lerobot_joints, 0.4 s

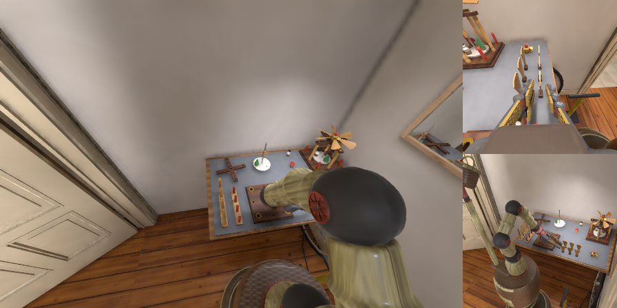R joints -7 -14 59 111 -78 57 153, 415 -181 95, 16 -81 -57, -98 -17 -4, 26. Torso joints 176. Base. Camera 55 193 828, 69 1 -72, 2 -100 0
{"j1.pos": -7.0, "j2.pos": -14.4, "j3.pos": 59.2, "j4.pos": 110.7, "j5.pos": -77.6, "j6.pos": 57.0, "j7.pos": 153.1, "grip.pos": 20, "t1.pos": 175.7, "forward.pos": 0.0, "left.pos": 0.0, "turn_left.pos": 0.0}

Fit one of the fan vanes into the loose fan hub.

{"j1.pos": -6.4, "j2.pos": -14.5, "j3.pos": 59.2, "j4.pos": 110.7, "j5.pos": -78.0, "j6.pos": 56.7, "j7.pos": 152.9, "grip.pos": 20, "t1.pos": 175.7, "forward.pos": 0.1, "left.pos": 0.0, "turn_left.pos": 0.0}
